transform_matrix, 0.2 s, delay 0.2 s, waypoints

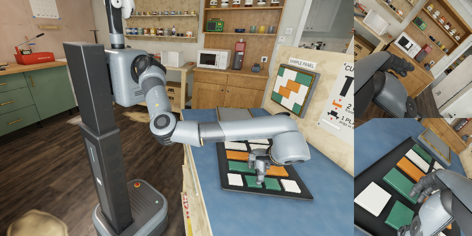R 124 -696 51, 2 1 -100, 82 57 2, 57, tips 17 10 124, 27 83 125, 6 84 124, -13 40 67. L 493 277 316, 67 -73 -15, -74 -67 -7, 96, tips 17 13 122, 29 -106 123, 6 -107 125, -18 -107 121. Base. Camera -432 -787 509, 68 58 -45, 66 -75 2
right matrix: -0.572 0.820 0.024 0.124 0.820 0.572 0.008 -0.696 -0.007 0.024 -1.000 0.051; gripper: 0.057; thumb: 0.017 0.010 0.124; index: 0.027 0.083 0.125; middle: 0.006 0.084 0.124; ring: -0.013 0.040 0.067
left matrix: 0.053 -0.739 0.671 0.493 -0.155 -0.670 -0.726 0.277 0.986 -0.065 -0.151 0.316; gripper: 0.096; thumb: 0.017 0.013 0.122; index: 0.029 -0.106 0.123; middle: 0.006 -0.107 0.125; ring: -0.018 -0.107 0.121
base: 0.000 0.000 0.000

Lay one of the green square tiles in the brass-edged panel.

right matrix: -0.572 0.820 0.029 0.124 0.820 0.572 0.011 -0.696 -0.008 0.030 -1.000 0.023
left matrix: 0.054 -0.740 0.671 0.494 -0.155 -0.670 -0.726 0.276 0.986 -0.065 -0.151 0.316
base: 0.000 0.000 -0.001
